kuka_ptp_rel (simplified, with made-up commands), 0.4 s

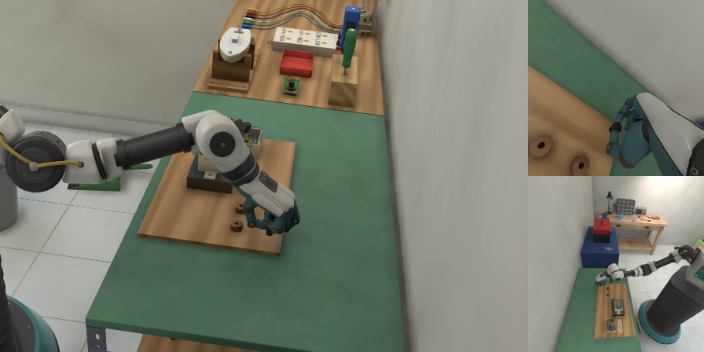R joints 41 29 65 9 -70 24, 598 -526 32, 0 0 -100, 82 -57 0, 5, tips 18 32 106, 19 61 108, 7 44 65, -10 41 57, -21 41 52. Torso joints 294. Base. Camera 52 -1354 791, 45 71 -54, 87 -48 9

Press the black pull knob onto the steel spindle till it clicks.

PTP_REL {A1 -2.30, A2 -5.41, A3 13.66, A4 -5.84, A5 -11.25, A6 3.94}
GRIP(0.0)
SET_middle({middle_x 0.0, middle_y 1.0, middle_z -1.5})
SET_ring({ring_x -0.9, ring_y 0.7, ring_z -0.3})
SET_little({little_x -0.3, little_y 0.8, little_z -1.7})
